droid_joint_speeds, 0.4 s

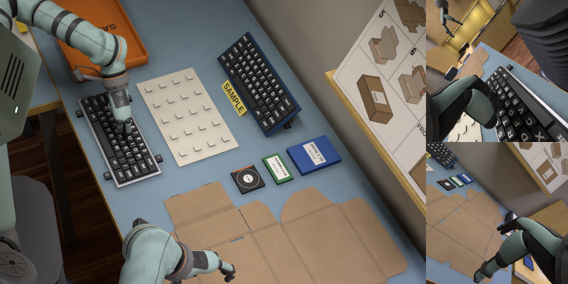R joints 71 96 -37 139 -131 92 -140, 444 -260 203, 0 0 -100, 100 0 0, 81, tips 13 -10 103, 18 89 104, 3 90 105. L joints 26 79 -21 128 116 -68 -19, 386 233 35, 1 0 -100, -18 98 0, 0, tips 18 -37 68, 15 -39 104, 5 -37 63. Torso joints 160. Base. Camera 238 -795 1393, 21 56 -80, 96 -26 7

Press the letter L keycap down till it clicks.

[0.00, 0.00, 0.00, 0.00, 0.00, -0.01, 0.00, 0.00, 0.000, 0.000, 0.000, 0.000, 0.000, 0.000, 0.000, 0.000, 0.000, 0.04, -0.03, -0.03, 0.00, -0.03, -0.01, 0.04, 1.00, 0.000, 0.000, 0.000, 0.002, 0.004, -0.001, 0.000, 0.000, 0.000, 0.000, 0.000, 0.000, 0.000]
